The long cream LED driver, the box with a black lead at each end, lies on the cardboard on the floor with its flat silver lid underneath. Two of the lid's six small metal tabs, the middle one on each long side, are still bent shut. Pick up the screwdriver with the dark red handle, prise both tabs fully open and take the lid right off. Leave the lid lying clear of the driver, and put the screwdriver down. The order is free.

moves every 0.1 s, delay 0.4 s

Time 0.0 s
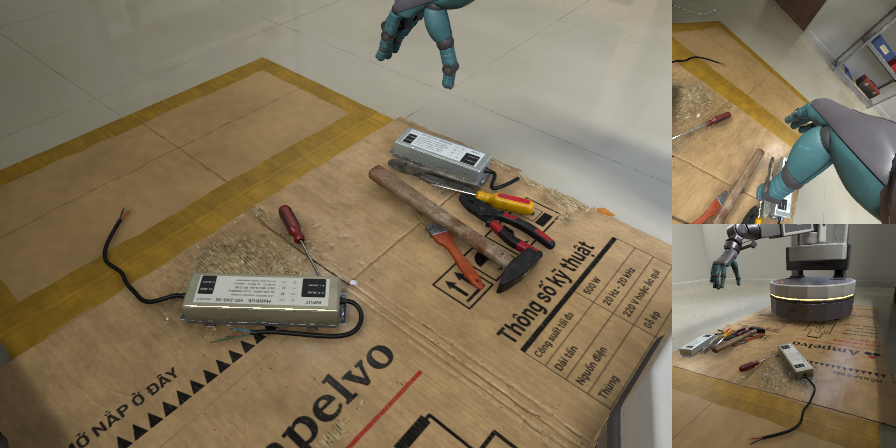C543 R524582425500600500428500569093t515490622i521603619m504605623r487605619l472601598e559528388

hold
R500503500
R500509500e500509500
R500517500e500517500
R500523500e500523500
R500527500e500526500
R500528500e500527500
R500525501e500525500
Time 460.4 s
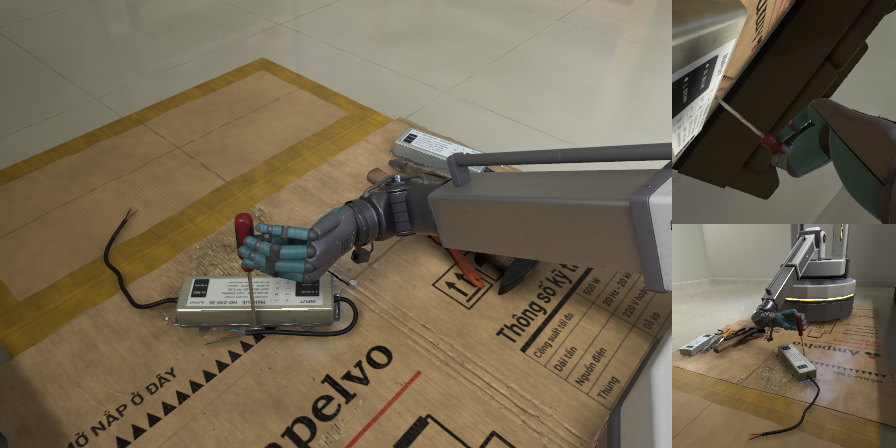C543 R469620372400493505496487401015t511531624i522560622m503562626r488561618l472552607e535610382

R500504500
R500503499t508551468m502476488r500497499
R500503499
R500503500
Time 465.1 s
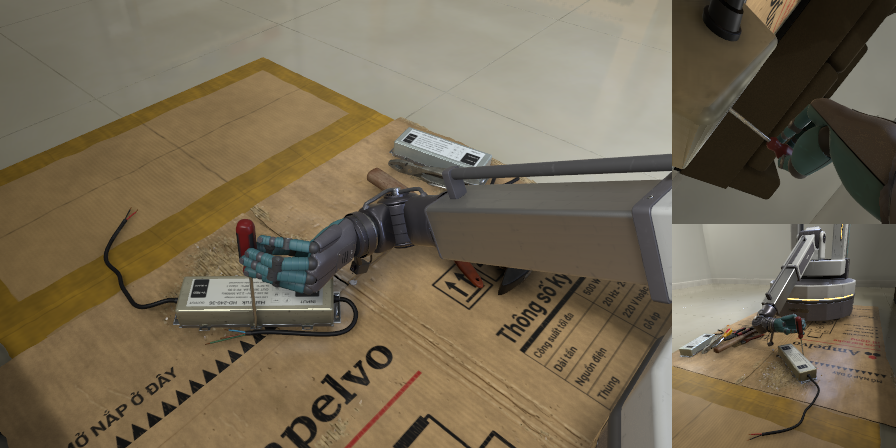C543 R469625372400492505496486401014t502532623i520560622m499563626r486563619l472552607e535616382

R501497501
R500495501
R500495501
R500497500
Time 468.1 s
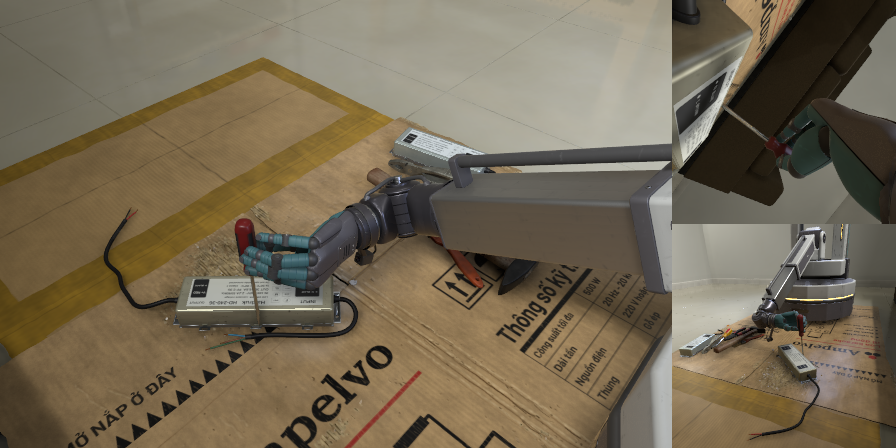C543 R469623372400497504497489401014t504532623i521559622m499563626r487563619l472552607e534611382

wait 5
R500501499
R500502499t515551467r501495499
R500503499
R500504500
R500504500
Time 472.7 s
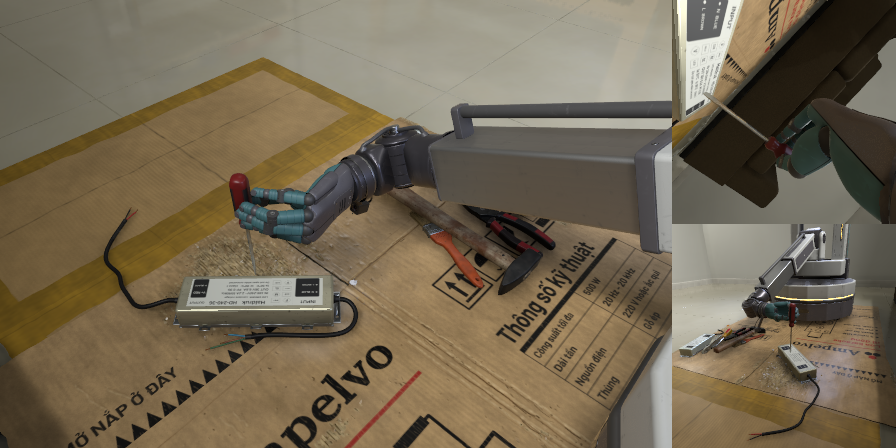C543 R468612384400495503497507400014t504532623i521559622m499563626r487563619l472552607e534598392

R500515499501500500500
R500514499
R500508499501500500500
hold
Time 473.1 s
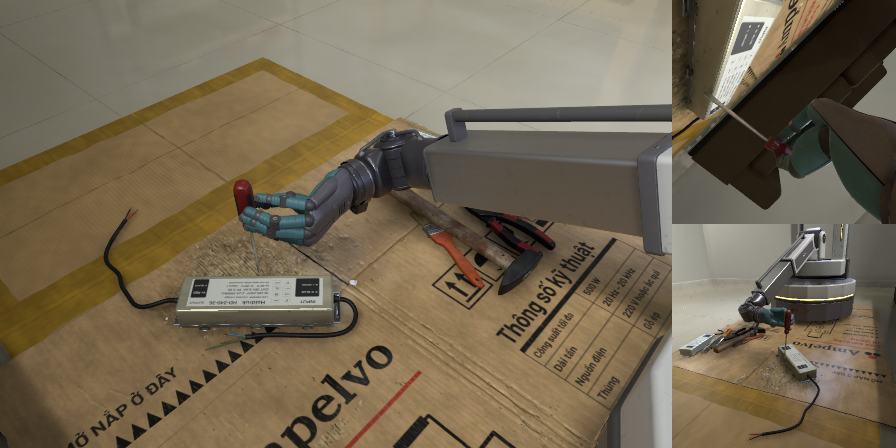C543 R469619385400495503497511401014t504532623i521559622m499563626r487563619l472552607e534603394

R500500500
hold
hold
hold
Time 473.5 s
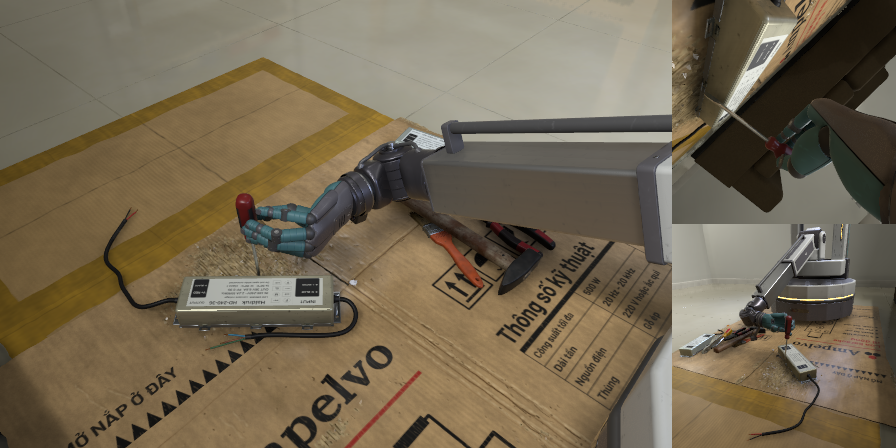C543 R469622385400495503497512401014t504532623i521559622m499563626r487563619l472552607e534606394

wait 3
R501501498501500500500
R501502497502500500500
R501503496502500500500
R501503496502500500500
R501503498
R500503500
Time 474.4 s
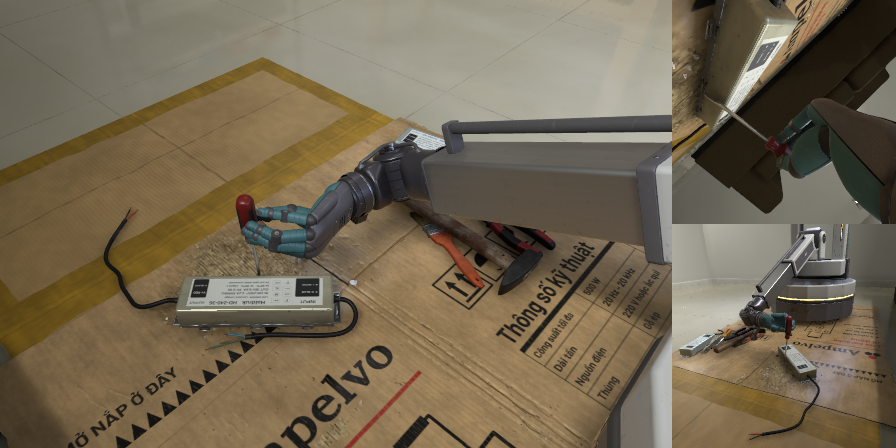C543 R469623384400495503497513401014t504532623i521559622m499563626r487563619l472552607e534606393

R500504500
R500504500
R500504501
R500505501t516551467r501493498
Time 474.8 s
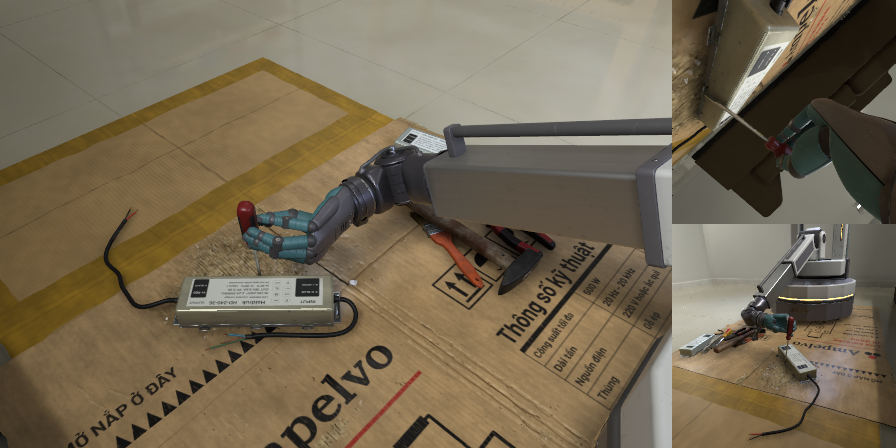C543 R469624384400495503496515401014t504532623i521559622m499563626r487563619l472552607e534607392

hold
hold
hold
R500506501
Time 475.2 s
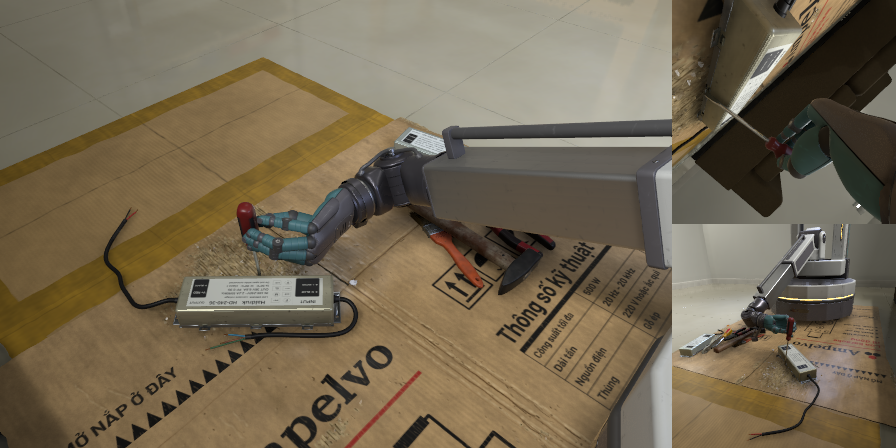C543 R469624384400495503497515401014t503532623i521559622m499563626r487563619l472552607e534607392

hold
R500507501
R501508501
Rt520551467
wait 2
R500508501
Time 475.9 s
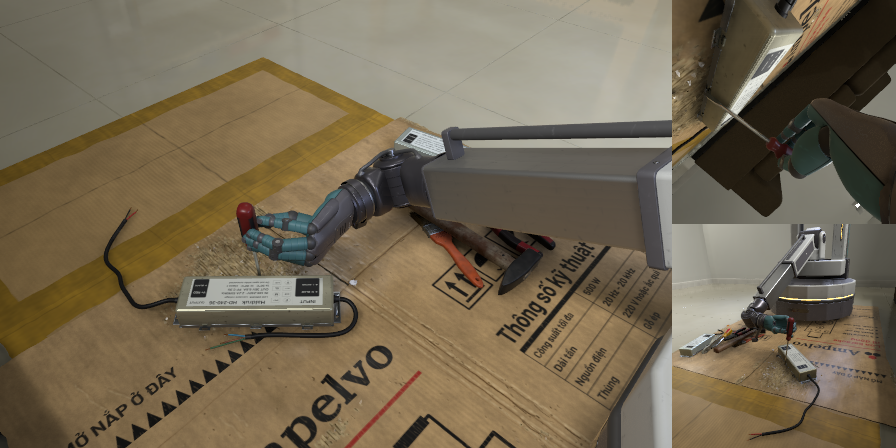C543 R469625384400494503497514401014t502532623i520559622m499563626r487563620l472552607e534608392

R500509501
R500510501
hold
R501510502
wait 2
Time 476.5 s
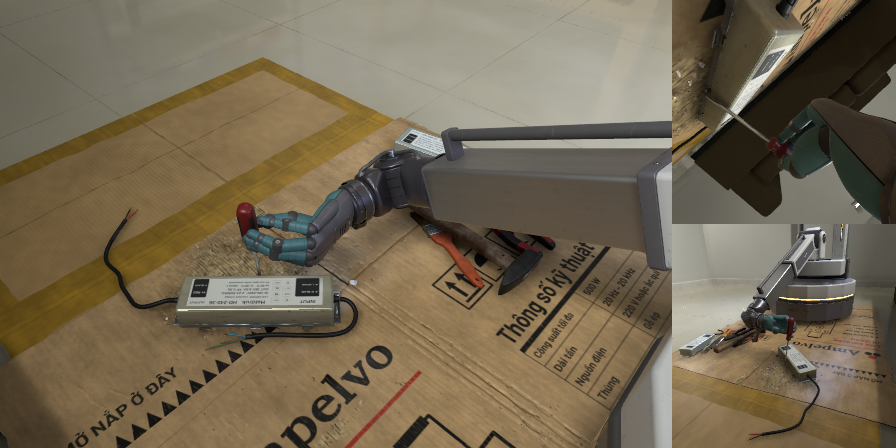C543 R469625384400494503497514401014t502532623i520559622m499563626r487563620l472552607e534608392

hold
R500510499502501498500
R500510498504501498500
R501511497504500499500
R501511498504500499500
hold
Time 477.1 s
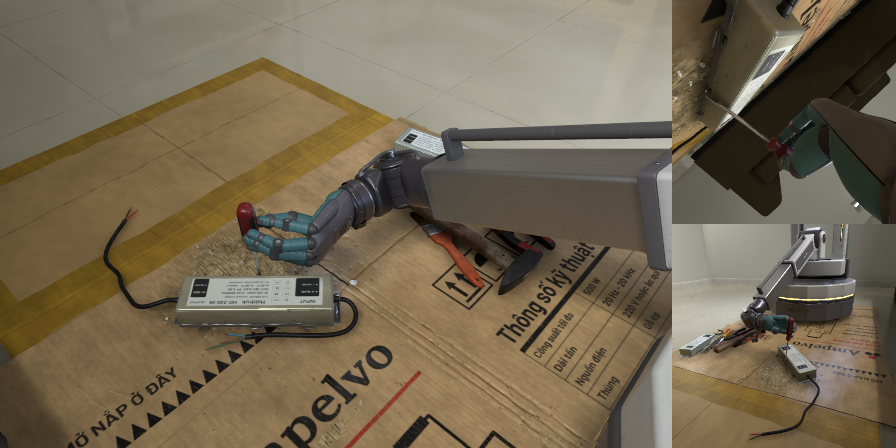C543 R469625384400494503497514401014t502532623i520559622m499563626r487563620l472552607e534608392

hold
R500503500
hold
hold
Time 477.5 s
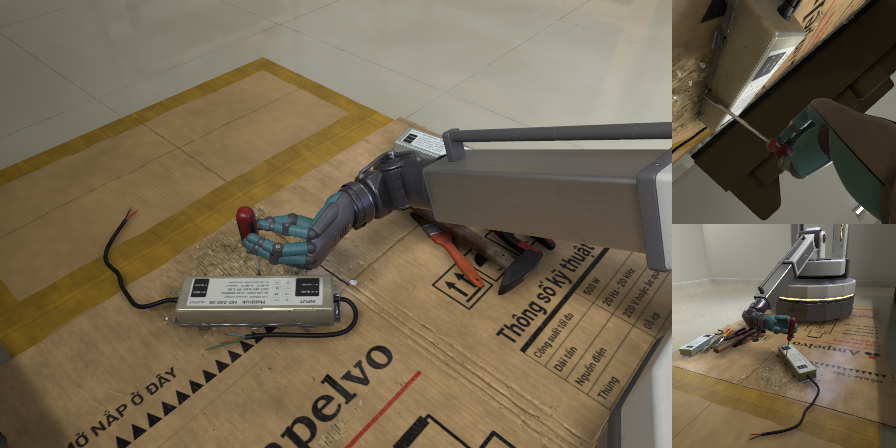C543 R469627382400495503496519402014t503532623i520559622m499563626r487563620l472552607e534609391

hold
R500499502499500500500
R500495504497500500500
R500492505496500500500
R500491505496500500500
R500493505494500500500
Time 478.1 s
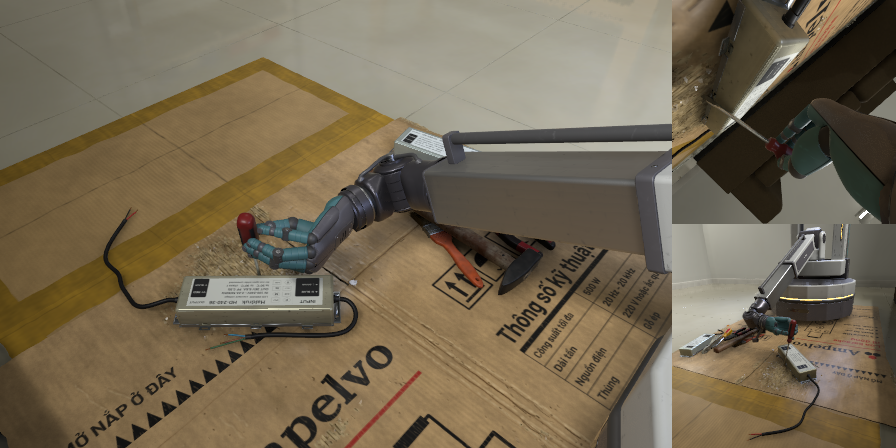C543 R469627382400495503496520402014t503532623i521559622m499563626r487563620l472552607e534608391

R500495505493500500500
R500497505493500500500
R500498504493500500500
R501499503
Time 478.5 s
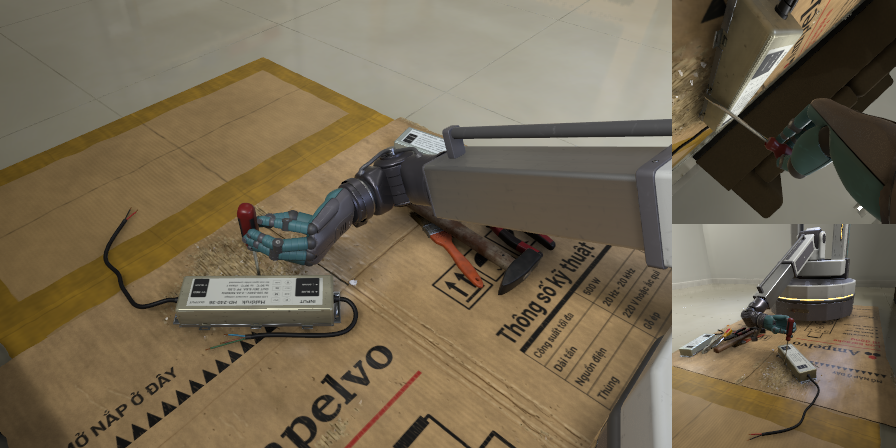C543 R469624384400495503496515401014t504532623i521559622m499563626r488563619l472552607e534607393

Rt517551467
hold
hold
hold
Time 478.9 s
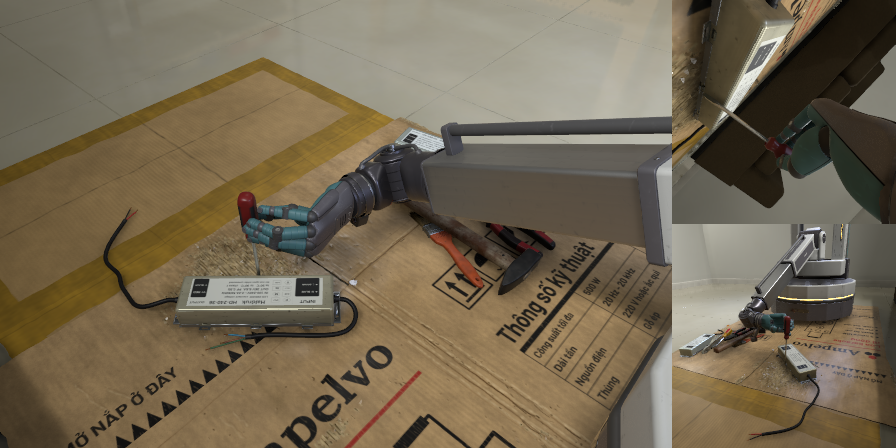C543 R469623386400496503497504400014t504532623i521559622m499563626r488563619l472552607e534608395

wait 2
R499501501497500499500
R499501502495500499500
R499502502
R500503501498500500500
